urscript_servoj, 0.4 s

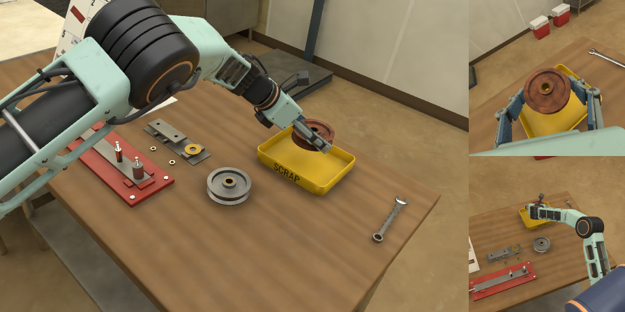R joints 14 57 35 76 -96 41 -86, 820 -27 92, 68 -31 -67, -42 -91 0, 98. Torso joints 375. Base. Camera 129 -385 619, 58 51 -63, 69 -72 6
servoj([0.2526, 0.9942, 0.6043, 1.3234, -1.6800, 0.7146, -1.4970])
rq_move(73)
set_torso([0.375])
set_base([0.000, 0.000, 0.0000])

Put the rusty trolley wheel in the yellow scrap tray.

servoj([0.2434, 1.0212, 0.5863, 1.3317, -1.7436, 0.7012, -1.4277])
rq_move(91)
set_base([0.000, 0.000, 0.0001])
